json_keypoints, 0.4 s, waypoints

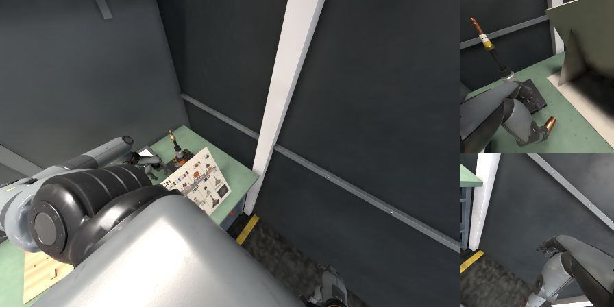R 287 -199 883, 0 1 -100, 100 0 0, 96, tips 17 -13 122, 29 106 123, 6 107 125, -18 107 121. L 187 585 903, -11 -33 -94, -99 9 8, 20, tips 17 -21 123, 26 -70 125, 6 -43 75, -13 -40 67. Base. Head 40 52. Camera 108 49 1592, 48 40 -78, 64 -77 0
{"right": {"points": [286.9, -200.2, 1003.2, 229.2, -199.0, 883.1, 345.2, -199.2, 883.3], "thumb": [16.8, -12.8, 121.9], "index": [29.1, 106.0, 123.5], "middle": [5.6, 107.1, 124.6], "ring": [-18.0, 106.9, 121.1]}, "left": {"points": [200.0, 625.3, 1015.2, 167.6, 587.2, 904.3, 206.9, 583.6, 901.1], "thumb": [17.3, -20.5, 123.5], "index": [25.6, -70.0, 124.7], "middle": [5.6, -43.3, 74.7], "ring": [-13.1, -40.2, 66.6]}, "base": [0.0, 0.0, 0.000], "head": [0.698, 0.900]}

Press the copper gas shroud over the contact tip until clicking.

{"right": {"points": [286.7, -200.2, 1003.1, 229.2, -199.0, 882.9, 345.2, -199.2, 883.3], "thumb": [16.8, -12.7, 121.9], "index": [29.1, 105.9, 123.5], "middle": [5.6, 107.0, 124.6], "ring": [-18.0, 106.8, 121.1]}, "left": {"points": [195.1, 628.6, 986.7, 174.1, 572.8, 880.5, 214.2, 580.5, 876.4], "thumb": [16.3, -20.9, 123.2], "index": [25.6, -71.6, 124.4], "middle": [5.6, -43.0, 74.9], "ring": [-13.1, -40.2, 67.3]}, "base": [0.1, 0.0, 0.000]}
